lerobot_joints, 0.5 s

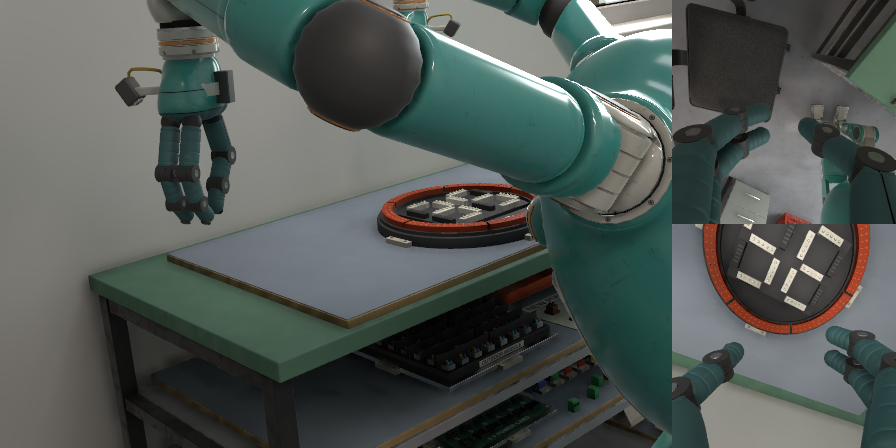R joints 107 101 -48 106 113 -109 -51, 433 -372 225, 1 4 -100, 1 100 4, 70, tips 0 -44 146, 12 43 146, -12 43 147. L joints 150 95 -95 105 -66 105 -49, 451 345 239, 1 5 -100, 0 -100 -5, 24, tips 0 21 145, 12 -20 146, -12 -20 146. Torso joints 355. Base. Camera -9 1137 463, 36 -89 -27, -93 -35 -9
{"right_j1.pos": 107.3, "right_j2.pos": 101.0, "right_j3.pos": -48.3, "right_j4.pos": 105.7, "right_j5.pos": 113.4, "right_j6.pos": -109.5, "right_j7.pos": -50.9, "right_grip.pos": 56, "right_thumb_x.pos": 0.0, "right_thumb_y.pos": -43.8, "right_thumb_z.pos": 145.8, "right_index_x.pos": 11.5, "right_index_y.pos": 43.2, "right_index_z.pos": 146.4, "right_middle_x.pos": -11.5, "right_middle_y.pos": 43.4, "right_middle_z.pos": 146.7, "left_j1.pos": 149.7, "left_j2.pos": 95.1, "left_j3.pos": -94.8, "left_j4.pos": 104.7, "left_j5.pos": -66.5, "left_j6.pos": 105.5, "left_j7.pos": -48.9, "left_grip.pos": 19, "left_thumb_x.pos": 0.0, "left_thumb_y.pos": 21.1, "left_thumb_z.pos": 145.1, "left_index_x.pos": 11.5, "left_index_y.pos": -19.7, "left_index_z.pos": 146.4, "left_middle_x.pos": -11.5, "left_middle_y.pos": -19.8, "left_middle_z.pos": 146.4, "t1.pos": 354.8, "forward.pos": 0.0, "left.pos": 0.0, "turn_left.pos": 0.0}

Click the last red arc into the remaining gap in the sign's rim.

{"right_j1.pos": 110.3, "right_j2.pos": 95.4, "right_j3.pos": -47.2, "right_j4.pos": 102.3, "right_j5.pos": 113.4, "right_j6.pos": -112.7, "right_j7.pos": -47.4, "right_grip.pos": 55, "right_thumb_x.pos": 0.0, "right_thumb_y.pos": -43.8, "right_thumb_z.pos": 145.8, "right_index_x.pos": 11.5, "right_index_y.pos": 43.3, "right_index_z.pos": 146.6, "right_middle_x.pos": -11.5, "right_middle_y.pos": 43.3, "right_middle_z.pos": 146.8, "left_j1.pos": 149.7, "left_j2.pos": 95.1, "left_j3.pos": -94.8, "left_j4.pos": 104.8, "left_j5.pos": -66.5, "left_j6.pos": 105.5, "left_j7.pos": -48.9, "left_grip.pos": 19, "left_thumb_x.pos": 0.0, "left_thumb_y.pos": 21.0, "left_thumb_z.pos": 145.1, "left_index_x.pos": 11.5, "left_index_y.pos": -19.9, "left_index_z.pos": 146.4, "left_middle_x.pos": -11.5, "left_middle_y.pos": -19.9, "left_middle_z.pos": 146.4, "t1.pos": 354.8, "forward.pos": 0.0, "left.pos": 0.0, "turn_left.pos": 0.0}
